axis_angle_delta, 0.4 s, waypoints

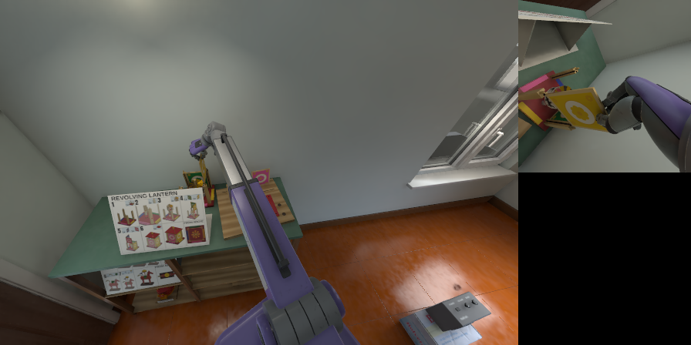R 842 -34 314, 44 -16 -88, 32 95 -2, 1, tips 15 40 122, 24 56 122, 7 55 123, -8 29 71, -17 31 63. Base. Camera 28 124 860, 64 -42 -65, -55 -84 0

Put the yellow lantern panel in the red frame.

position: -0.1 0.0 -9.2; rotation: -0.83 -0.21 -0.52 0.7; gripper: 0.0; thumb: 0.1 0.7 -0.2; index: 0.0 -0.2 -0.1; middle: -0.1 -0.3 -0.1; ring: 0.0 0.0 -0.2; little: 0.1 0.0 0.1
